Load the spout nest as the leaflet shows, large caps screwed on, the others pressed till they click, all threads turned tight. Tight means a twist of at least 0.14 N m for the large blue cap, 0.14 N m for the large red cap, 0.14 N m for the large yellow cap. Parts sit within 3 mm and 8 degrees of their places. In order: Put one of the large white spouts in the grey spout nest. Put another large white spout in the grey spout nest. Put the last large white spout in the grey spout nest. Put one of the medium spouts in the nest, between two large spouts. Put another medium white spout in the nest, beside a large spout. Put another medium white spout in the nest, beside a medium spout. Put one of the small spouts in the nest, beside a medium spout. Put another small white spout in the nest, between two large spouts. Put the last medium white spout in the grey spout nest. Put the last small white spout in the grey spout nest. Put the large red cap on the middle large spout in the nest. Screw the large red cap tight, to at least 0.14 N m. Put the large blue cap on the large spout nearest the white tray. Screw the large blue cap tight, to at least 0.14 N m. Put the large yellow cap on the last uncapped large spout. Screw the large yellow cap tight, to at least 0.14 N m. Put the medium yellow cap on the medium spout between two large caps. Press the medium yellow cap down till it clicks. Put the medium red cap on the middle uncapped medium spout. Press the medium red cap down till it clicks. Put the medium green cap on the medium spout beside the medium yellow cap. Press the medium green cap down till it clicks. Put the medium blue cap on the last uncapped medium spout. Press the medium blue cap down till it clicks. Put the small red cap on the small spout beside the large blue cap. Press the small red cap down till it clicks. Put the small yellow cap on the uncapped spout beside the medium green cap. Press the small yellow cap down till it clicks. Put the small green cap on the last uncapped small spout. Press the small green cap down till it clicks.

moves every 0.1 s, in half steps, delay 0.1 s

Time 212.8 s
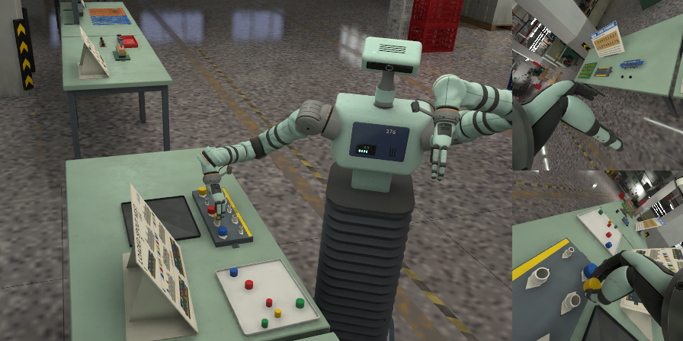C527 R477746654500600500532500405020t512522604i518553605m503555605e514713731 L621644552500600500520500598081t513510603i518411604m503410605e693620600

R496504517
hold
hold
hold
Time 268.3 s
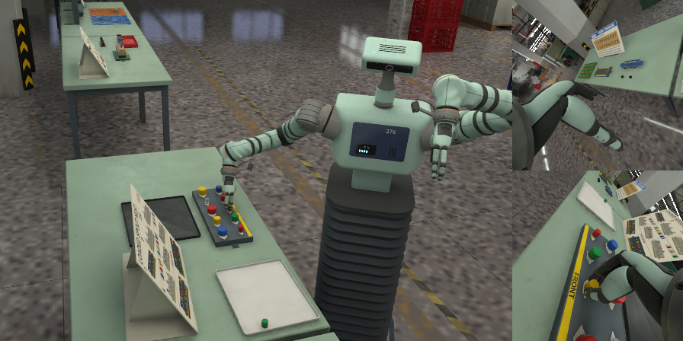C527 R487753680500600500491500400012t513523605i518548606m503548605e540708752 L621644551500600500520500598081t513510603i518411604m503410605e693620600

Rt499505499i500497499m500499499
Rt500502500i500499500m500499500
Rt501499500i500501500m499500500
Rt501498500i500501500m500501500
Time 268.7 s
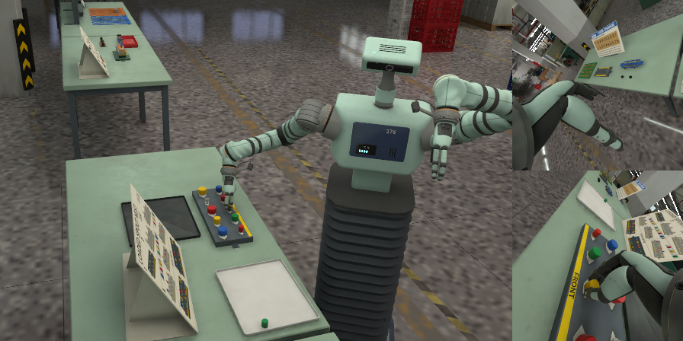C527 R487753680500600500491500400013t513523605i518549606m503549605e540708752 L621644551500600500520500598081t513510603i518411604m503410605e693620600

R501494502i500502500m500502500
R503476501t500498500i500503500m500503500
R503462501t500495500i500507500m500507500
R502464506t499497500i500508500m500507500
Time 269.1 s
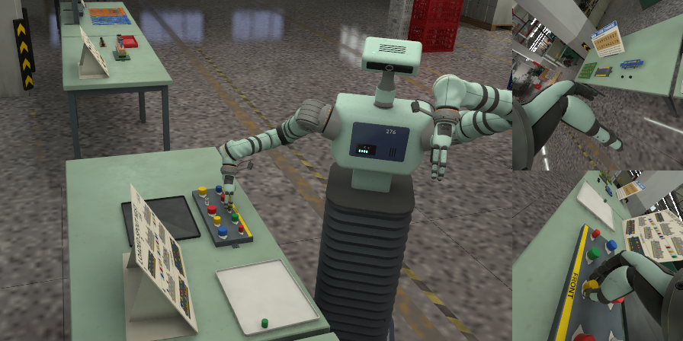C527 R487752680500600500491500400017t514521605i518551606m503551605e539707753 L621644551500600500520500598081t513510603i518411604m503410605e693620600

R502476514t499500499m500506500
R504488524e516496508
R503498529t500502500
R503508518
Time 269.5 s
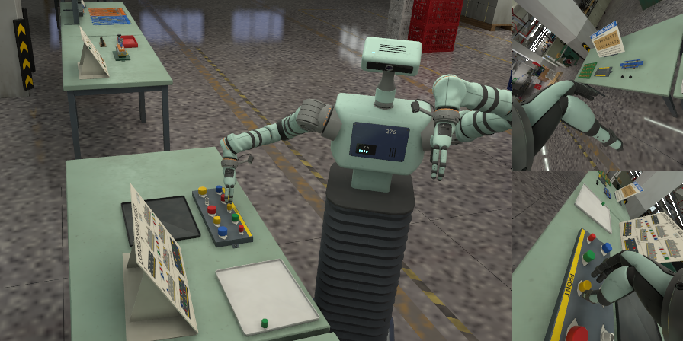C527 R487747684500600500491500400026t513520604i518558606m503558605e541704756 L621644551500600500520500598081t513510603i518411604m503410605e693620600

R503514507
R501516502
R500518500
R502518499
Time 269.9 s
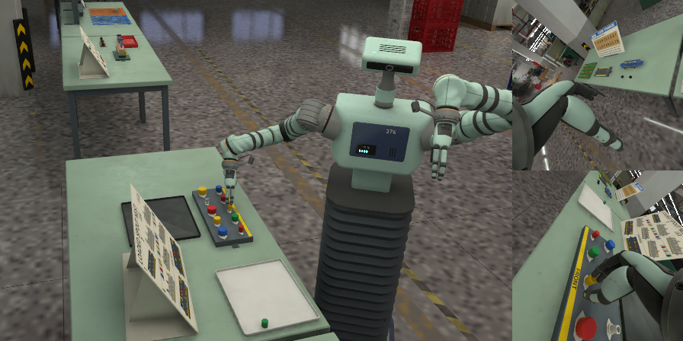C527 R487750685500600499491499400025t513520605i518558606m503558605e542706755 L621644552500600500520500598081t513510603i518411604m503410605e693620600

R501522502
R499522503i500502500m501502501
Rm501503502
Ri500503501
